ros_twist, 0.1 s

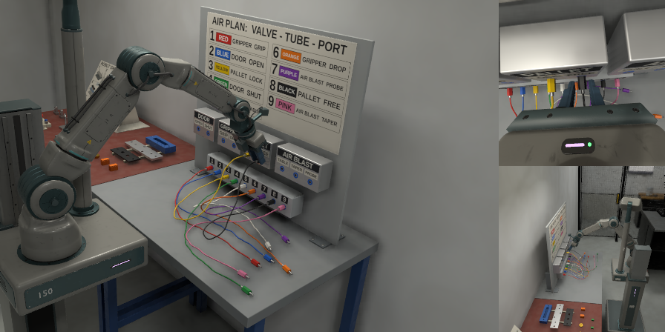R 109 684 1073, 1 52 -86, 100 -1 1, 26. Base. Camera 1133 -387 1686, -65 65 -40, 68 73 8

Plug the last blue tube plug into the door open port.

twist: {linear: {x: 0.004, y: -0.035, z: 0.030}, angular: {x: 0.00, y: 0.00, z: 0.00}}
gripper: {position: 0.026}
cmd_vel: {linear: {x: 0.000, y: 0.000}, angular: {z: 0.00}}
